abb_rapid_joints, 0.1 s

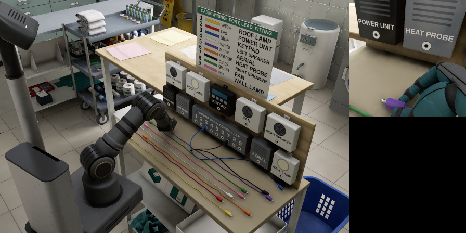R joints 22 49 27 101 -38 -14 57, 606 101 19, 17 62 -77, 97 -26 0, 1, tips 14 29 104, 14 48 105, 6 36 54. Torso joints 574. Base. Camera -547 -762 1054, 68 48 -56, 57 -82 -1
MoveAbsJ [21.9,49.1,26.7,101.2,-37.6,-14.3,57.2], vmax, fine, tool0;
g_MoveTo 1.2;
Set_thumb [13.5,28.5,104.0];
Set_index [13.9,48.3,105.1];
Set_middle [5.8,36.4,54.3];
Set_torso [573.5];
Set_base [0.0,0.0,0.0];

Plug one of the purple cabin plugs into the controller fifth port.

MoveAbsJ [6.2,36.1,13.4,109.3,-15.3,-16.1,55.4], vmax, fine, tool0;
g_MoveTo 0.0;
Set_thumb [13.5,34.5,103.0];
Set_index [13.9,43.2,104.1];
Set_middle [5.8,37.5,53.3];
Set_base [0.1,-0.1,0.0];
